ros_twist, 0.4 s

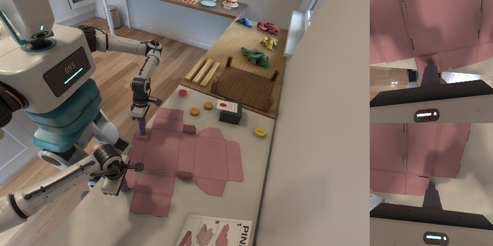R 412 -254 20, 0 -2 -100, 13 -99 2, 0. L 373 29 21, 4 -24 -97, 13 -96 24, 0. Base. Camera 652 -439 740, -9 63 -77, 97 24 8

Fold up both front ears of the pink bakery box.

right_twist: {linear: {x: -0.006, y: 0.055, z: 0.103}, angular: {x: 0.01, y: 0.00, z: 0.00}}
right_gripper: {position: 0.000}
left_twist: {linear: {x: 0.000, y: 0.000, z: 0.000}, angular: {x: 0.00, y: 0.00, z: 0.00}}
left_gripper: {position: 0.000}
cmd_vel: {linear: {x: 0.000, y: 0.000}, angular: {z: 0.000}}
